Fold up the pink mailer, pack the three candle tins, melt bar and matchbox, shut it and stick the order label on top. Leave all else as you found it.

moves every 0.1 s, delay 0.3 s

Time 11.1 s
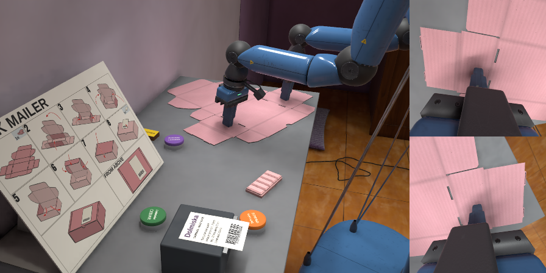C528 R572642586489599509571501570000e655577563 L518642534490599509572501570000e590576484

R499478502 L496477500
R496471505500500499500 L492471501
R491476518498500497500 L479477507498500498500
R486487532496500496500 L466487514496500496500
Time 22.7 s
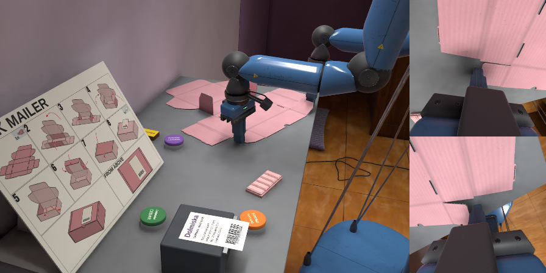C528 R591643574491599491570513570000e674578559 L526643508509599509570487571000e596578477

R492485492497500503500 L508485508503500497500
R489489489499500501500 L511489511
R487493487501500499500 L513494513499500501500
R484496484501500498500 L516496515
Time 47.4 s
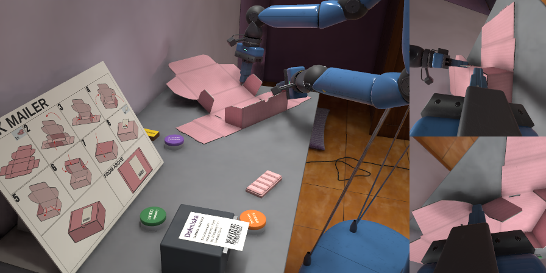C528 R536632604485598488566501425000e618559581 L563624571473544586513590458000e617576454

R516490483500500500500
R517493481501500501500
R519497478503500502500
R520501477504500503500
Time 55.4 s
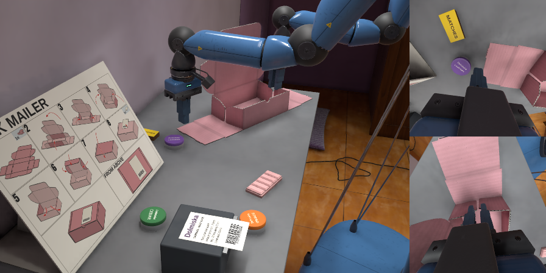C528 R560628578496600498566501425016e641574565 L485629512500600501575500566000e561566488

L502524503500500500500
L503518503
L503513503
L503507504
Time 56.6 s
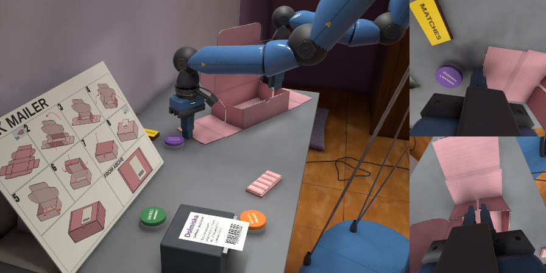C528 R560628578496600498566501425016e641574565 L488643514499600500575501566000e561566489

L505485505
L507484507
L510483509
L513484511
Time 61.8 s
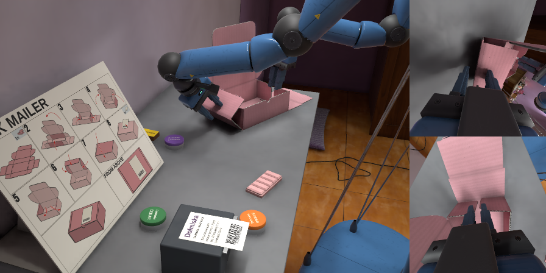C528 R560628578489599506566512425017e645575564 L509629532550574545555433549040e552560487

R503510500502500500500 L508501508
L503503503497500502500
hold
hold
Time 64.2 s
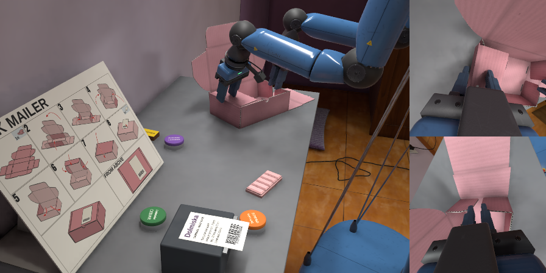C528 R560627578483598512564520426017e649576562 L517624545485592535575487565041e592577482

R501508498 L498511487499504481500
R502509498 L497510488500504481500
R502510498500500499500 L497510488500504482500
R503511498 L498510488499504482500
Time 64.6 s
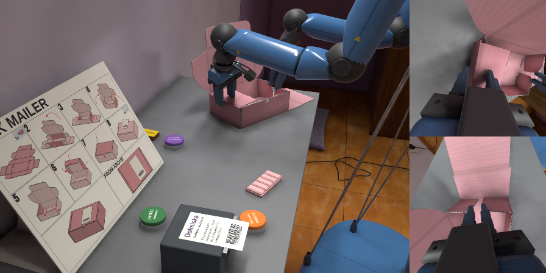C528 R560627578483598513564521427017e649576562 L516625542509592537573468561042e584575485

L499508490499504485500
L500507493499502492500
L500505496498501498500
hold
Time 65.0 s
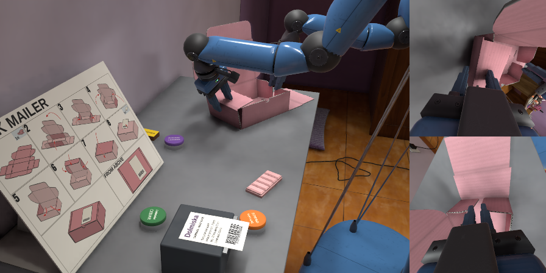C528 R560627578482597514564523427016e650576562 L515627538537585538564448556041e569570487

hold
hold
L504504504497498508500
L508503508495496516500
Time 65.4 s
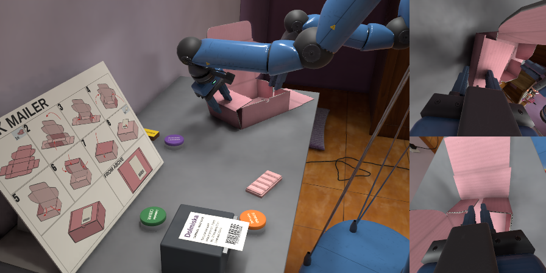C528 R560628578482597514564523427015e650576562 L515627537541583537562445555041e565567488

L508504510495496519500
L505506510496496519500
L502509509497496519500
L501513509498496519500
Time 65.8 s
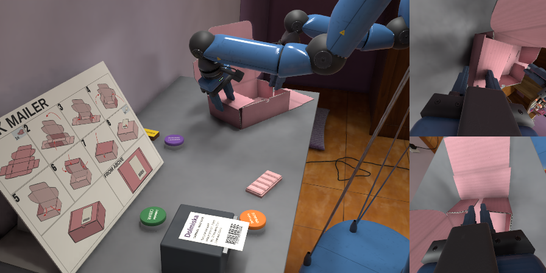C528 R560628578482597514564523427015e650576562 L517626539527590535567456560041e572571487

L500517510498497519500
L499521511498497520500
L498526510499497520500
L496530511501498519500
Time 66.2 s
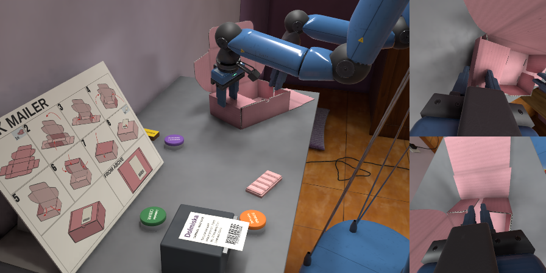C528 R561628578482597515564523427016e650576562 L518625541500594533573478564040e585575484

R496504503499500499500 L496504502499500497500 B500500500
L496505500498500493500 B500500500
R495505503 L496505500
hold
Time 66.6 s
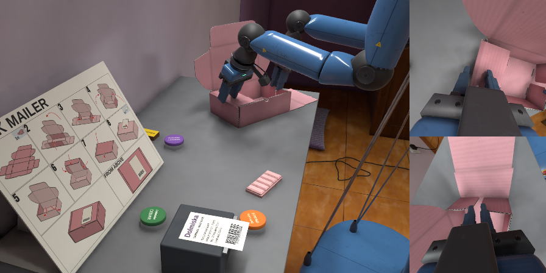C528 R561627577481597515564523427016e650576562 L517624543477591535575494565038e596577480

hold
L500505499499500501500
R501504499 L499506497499501494500
R501505499501500500500 L498508494499502488500
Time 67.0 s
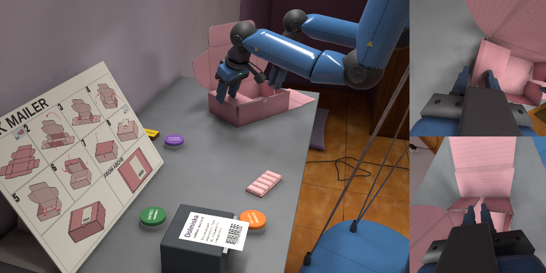C528 R560627579482597514564522427017e650576562 L516624544483592534575490565040e594577481

L497508493500503485500
R501506499 L498508492500503484500
R502506498 L499508491500503485500
R502507498 L499508491500503485500
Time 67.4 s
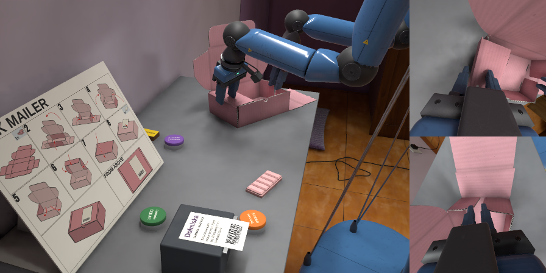C528 R560627578481597515564524427017e650576562 L516624543494593535575480563041e590577482

R502507499500500499500 L498507491500504485500
R502508499 L498506492499504485500
R502508499500500499500 L499506492499503484500
L499505493500503485500
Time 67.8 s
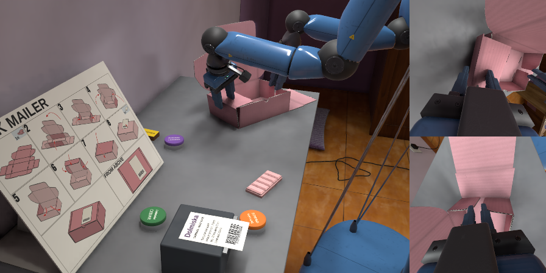C528 R560627578481597516564524427017e651576561 L516626540518591537571461559041e579574485

R502508499 L499503495500502491500
hold
hold
R502508499500500499500
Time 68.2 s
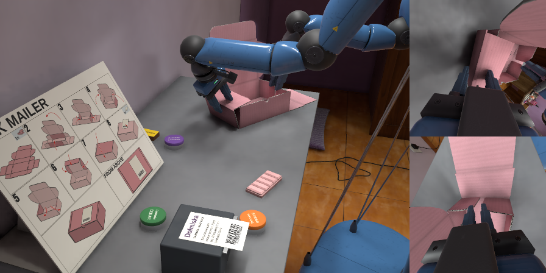C528 R560628578481597516564524427017e651576561 L515627538540584537563445556040e567568488

hold
hold
L496501506499505501500
L492501511499508500500
L493501510500506500500
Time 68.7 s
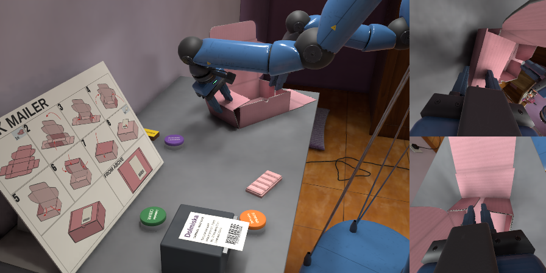C528 R561628578481597516564525427017e651576561 L515627537541584537562445556040e566568488

hold
L499502501
hold
hold
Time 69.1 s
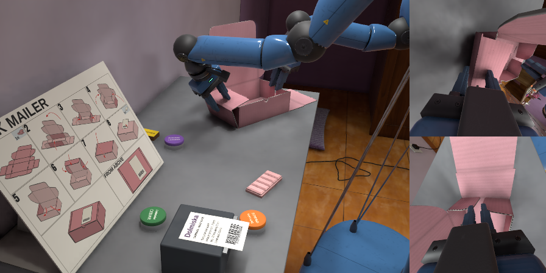C528 R561628578481597516564525427016e651576561 L513627540544584533566445551040e561564491

R502508499500500498500 L503501505498498508500
R502507499501500498500 L507500509497496516500
L508502510497495519500
L506504510499495519500
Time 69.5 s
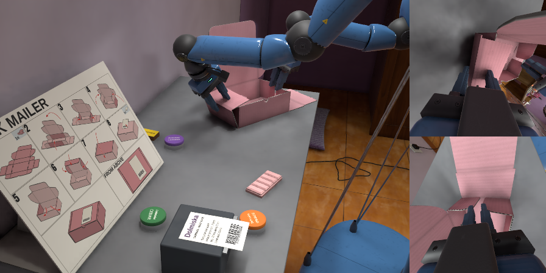C528 R561628578481597516564525427017e651576561 L513627540544584533567445550041e560564491

L505507510500496519500
L503510509500496519500
L502514509500497519500
R500507500499500498500 L501518510500497519500
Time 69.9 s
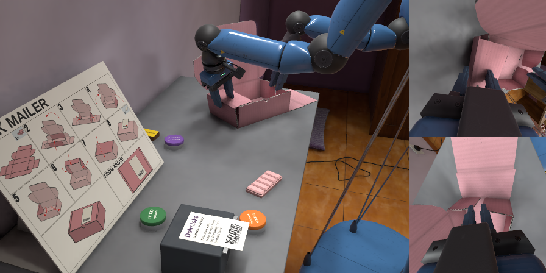C528 R561627578481597518564526428016e651576561 L516626543519593532575465556040e576572489

R500508500 L499523511501498519500
R498508501498500498500 L498528511502498518500
R498510500493500494500 L494532513505498517500
R497512501488500490500 L489532509507499517500
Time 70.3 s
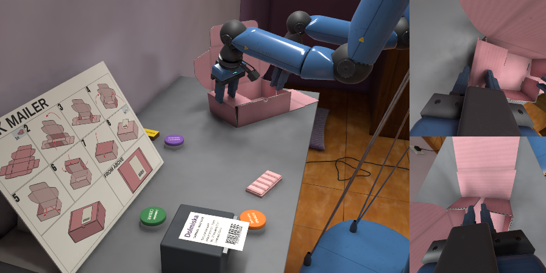C528 R561627577482597518564526428016e651576561 L516624545494594533579484559040e588576484

R497512501488500490500 L491536506508499515500
R493504503504500502500 L494506502497500496500
hold
hold
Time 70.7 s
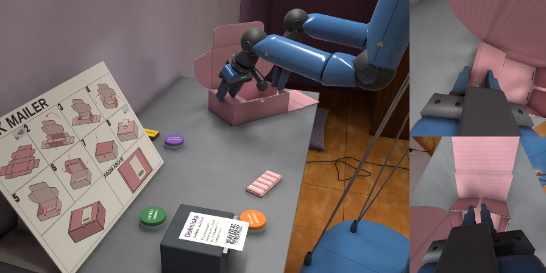C528 R562628577488599509565515426017e647575563 L516624549468584543581500559040e598578479

hold
hold
R500505501501500500500 L498509496498500494500
R499505500502500501500 L498511493497502487500
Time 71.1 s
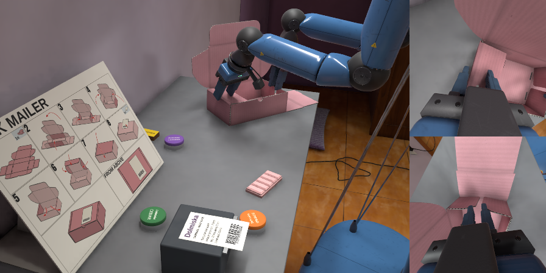C528 R560627578486598512565519426018e648576562 L515624550473586542581497558041e597578480

R499505500 L498511491496503484500
R500505500501500500500 L498510489496503484500
R500506501502500500500 L498510489496503484500
R500506501502500501500 L498509490496503484500
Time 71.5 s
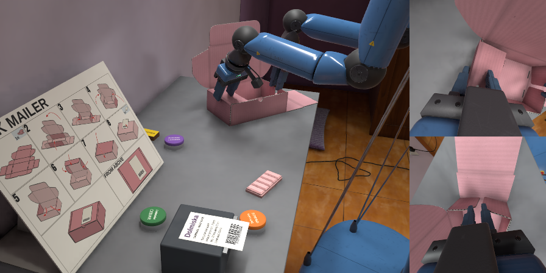C528 R561627578485598514564521426018e649576562 L515624550480588542581490558042e593577482

R500506501502500501500 L498508491496503484500
R500506501 L497507491497503484500
R500506501502500500500 L497505491497503485500
R500506500502500501500 L497505490496504485500
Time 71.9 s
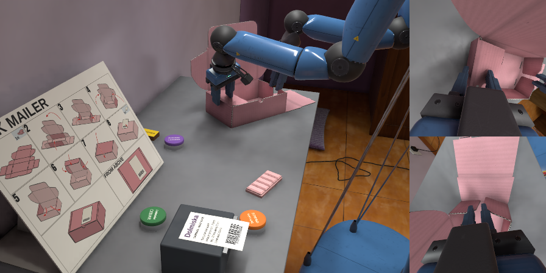C528 R561628578483597516564523427017e650576561 L514626546505592540579472554042e582574486

R501507500502500501500 L497504491497503484500
R501507501502500500500 L497503491497503485500
L498503494498502491500
hold
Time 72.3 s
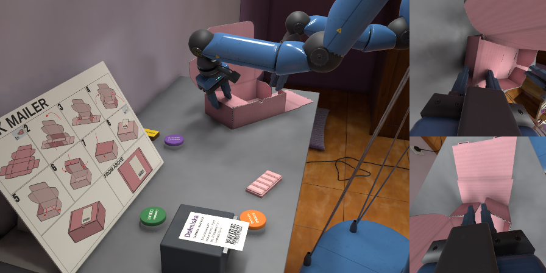C528 R561628578482597518564526427017e651576561 L514627543530588536573454552042e569569489

hold
hold
hold
R501502500499505500500
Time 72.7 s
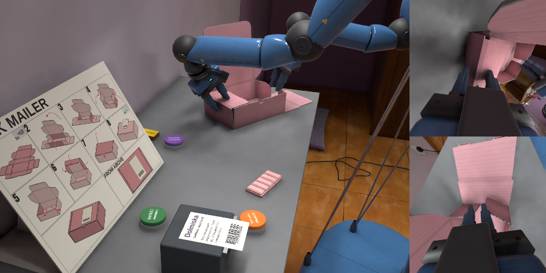C528 R561628578481596520564527428017e652577561 L513627540544583534566445551041e560564491

R502498500498510501500
R499497498497508500500
R497497496496503498500
R495498494496500496500
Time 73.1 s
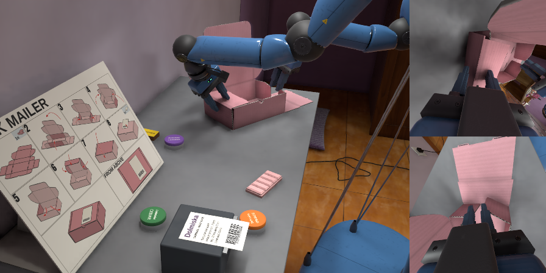C528 R561628578481596520561527426017e652577561 L513627540543584534566445551041e560564491

R494500493495500496500
R495503494494500496500
R498505497493500495500
R499507498493500495500
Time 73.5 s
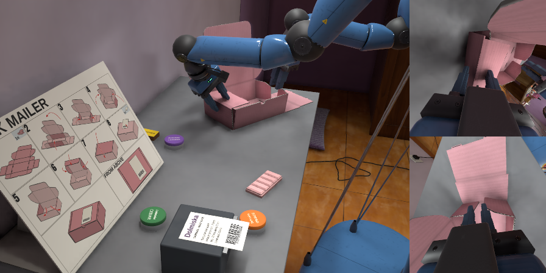C528 R561626576485598516557522420018e649576561 L513627540543584534566445551041e560564491

R500509499494500495500
R501507499496500497500 L500502500
hold
hold
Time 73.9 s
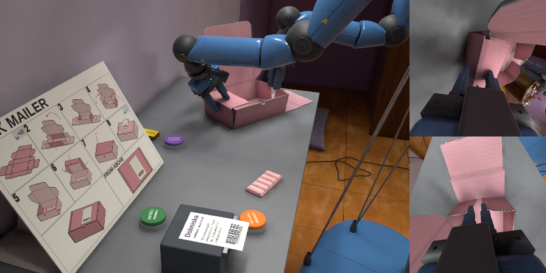C528 R559627575491599506558510419017e643574563 L513627540544584534566445551041e560564491

hold
hold
R501506500500500500496 L500501500499502502500
L500501500498504504500
R501506500500500499500 L500500502498502505500
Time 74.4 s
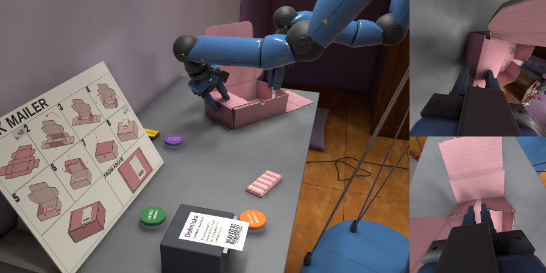C528 R559627575493600503558506419017e642574563 L513627540543584533566445551041e560564491

L501500503498500505500
R500507500 L502501505498499506500
R500506500 L502500505499498507500
L502500505499498507500
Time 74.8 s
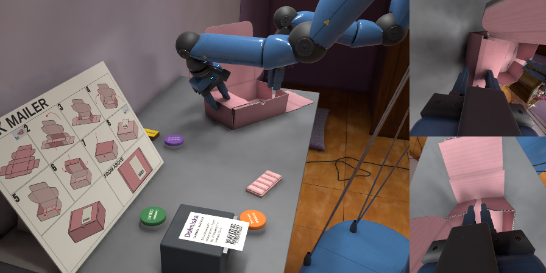C528 R559627575494600503558506419014e642574563 L513627541540587530571450550040e562565492

R501506500 L503500504499499505500
L502500503499500503500
L500501502500500501500
hold
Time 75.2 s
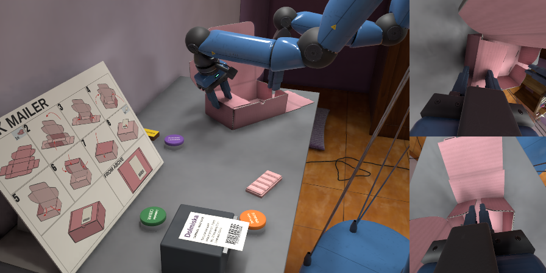C528 R559628575494600503558506419012e642574563 L515627543530591529574458552040e568568491

hold
hold
L498502504500499506500
L497504507501498512500
L498506506502498515500
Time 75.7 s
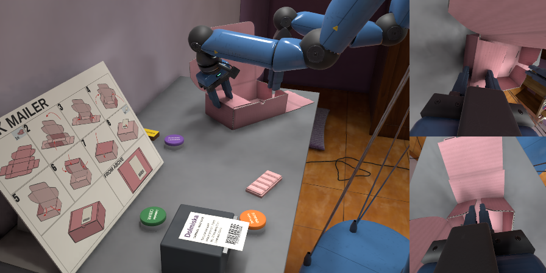C528 R559628575494600503558506419011e642574563 L515626543529591529575459553040e569569491

L498506505502498515500
L498504503501498509500
hold
L499502502
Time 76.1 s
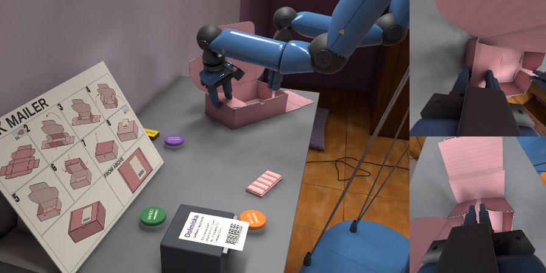C528 R559628575493600503558506419011e642574563 L514627545515594531579470554041e576572489

hold
hold
L499503502501499505500
L498504503501499509500
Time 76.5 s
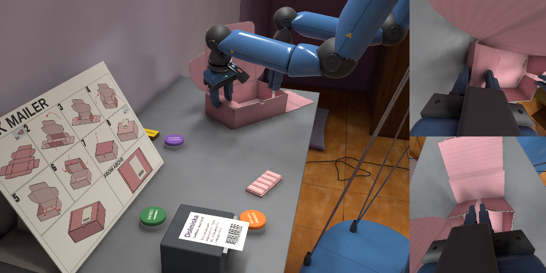C528 R559628575494600503558506419011e642574563 L514628545507595532580476555041e579573488

L498505503501499511500
L498505504502499511500
L497507505503499514500
L496509507504499517500
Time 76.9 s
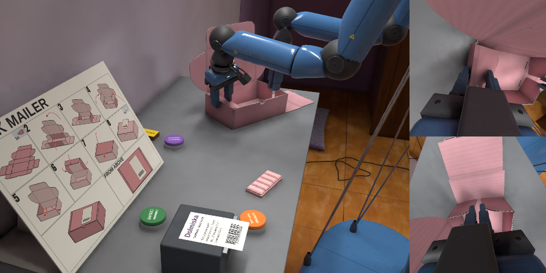C528 R559628575494600503558506419011e642574563 L514629546501595532581481555040e582574487

L495510508507499516500
L495510508510499515500
L497511505512500513500
L500511503512501511500
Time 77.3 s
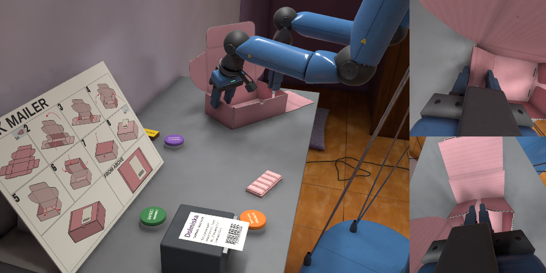C528 R559628575494600503558506419011e642574563 L512631548480591536583496556042e591577483

L501509501507500506500
hold
hold
L502504501500500500500
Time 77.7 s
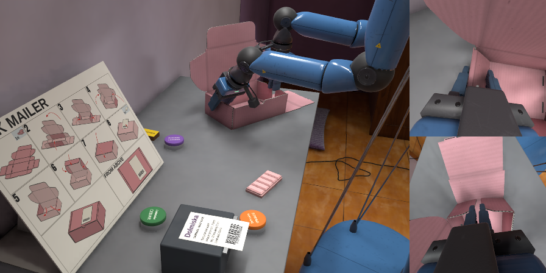C528 R559628575494600503558506419011e642574563 L510633550463578550583503556042e599578478

hold
hold
R500507501500500500497 L500504499499500500490
L497505497499500501490
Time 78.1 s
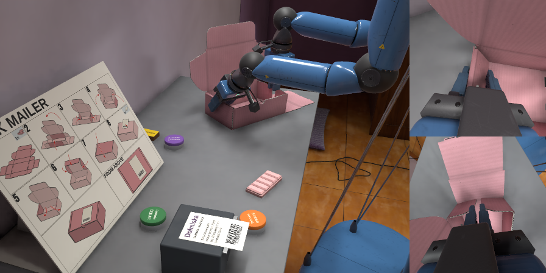C528 R559628575494600503558506419011e642574563 L510634550461576552583504556042e600578477

R501507501 L495506496499500501490
L494505497
R500506500 L494504497
L497503498500500500490
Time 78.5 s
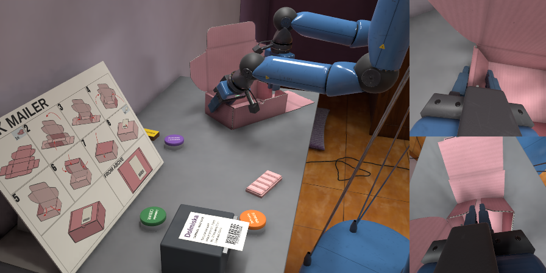C528 R559628575494600503558506419010e642574563 L510635549461576551583505556040e600578477

R499500500 L499500500500500500468
hold
L500502501
hold
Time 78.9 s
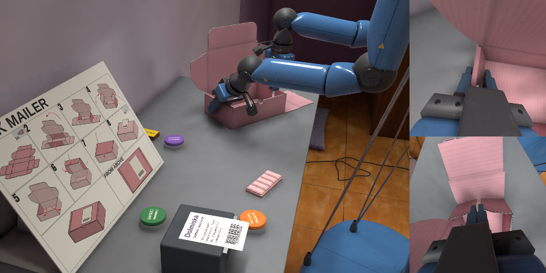C528 R559628575493600503558506419005e642574563 L509636548461576552583504556028e599578477

hold
hold
hold
R501505501 L499503499497500502500
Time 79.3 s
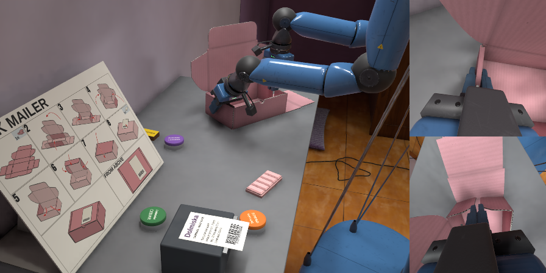C528 R558628574494600503558506419005e641574563 L508636548462576553583503556014e599578477

R501507502499500500500 L498505499496499503500
R502508502 L498506499
L499507499
L499508499
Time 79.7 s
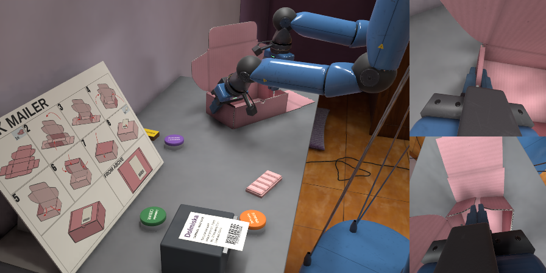C528 R559628575494600503558506419005e642574563 L509636548461576552583504556014e599578477

hold
hold
L499512499498500501507
L499517499
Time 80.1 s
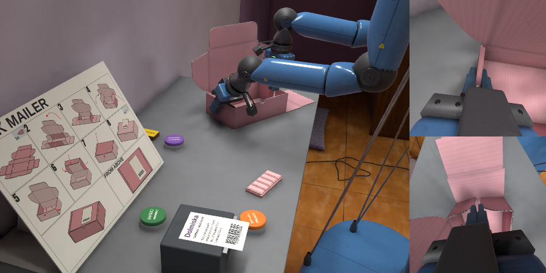C528 R559628575493600502558506419005e642574563 L508636548460576551583506556014e599578477

L499520499498500501507
L498519499498499501507
L499518500
R499506500 L499518500501500501500
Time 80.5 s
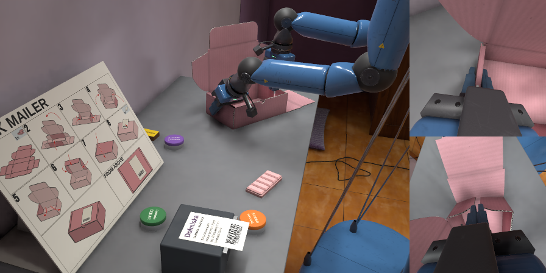C528 R559628575493600503558506419005e642574563 L509637548460576550582506556016e598578478

hold
hold
L498512501
L499509501
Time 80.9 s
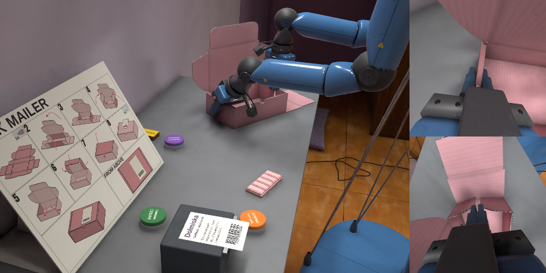C528 R559628575493600503558506419004e642574563 L509638548460578548582507556016e598578478

L498508501
hold
hold
R500492501500498500495 L498507501502500502490
R502481502500495499500
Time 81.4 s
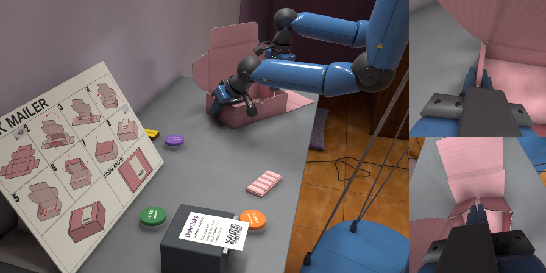C528 R559629575494600503558506419004e642574563 L509638548461578548582507556016e598578478

R506482504500490499500
R510489506500485499500
R512495507500482499500
R511499507500482499500
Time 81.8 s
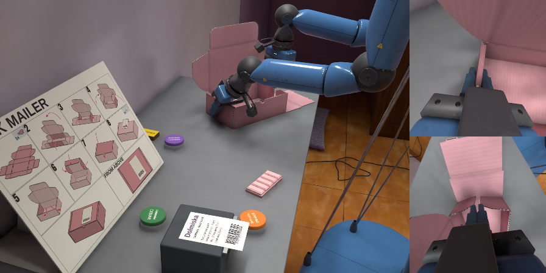C528 R560624576494600502561506421003e642574563 L509638548460578548582507556016e598578478

R512501507500482499500
R511501507500482499500
R512502507501482499500
R511502507501482499500
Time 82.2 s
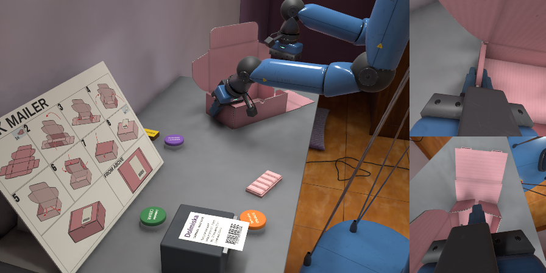C528 R566621578494600501579505439000e646575564 L509638548461578548582506557015e598578478

R512503508500483499500
R512503508500483499500
R512503509501482498500
R513504509501482498500
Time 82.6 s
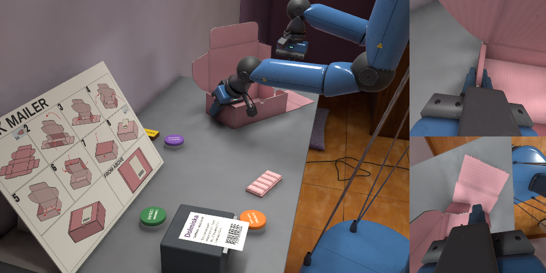C528 R571621581495600500593505463000e651576564 L509638548461578548582506557015e598578478

R513505510500482499500
R513506510500482499500
R513507511501482499500
R513507512501482499500
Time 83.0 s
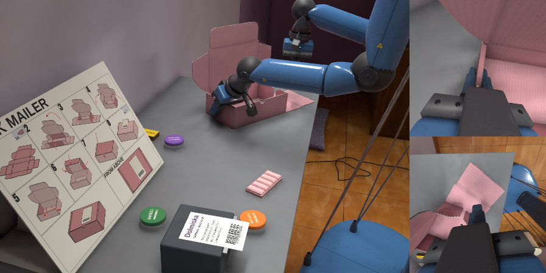C528 R578623585496600500599503489000e655577564 L509638548461578549582506557015e598578478

R513507512500483499500
R513508511500483499500
R513508511501482499500
R514507511501482499500
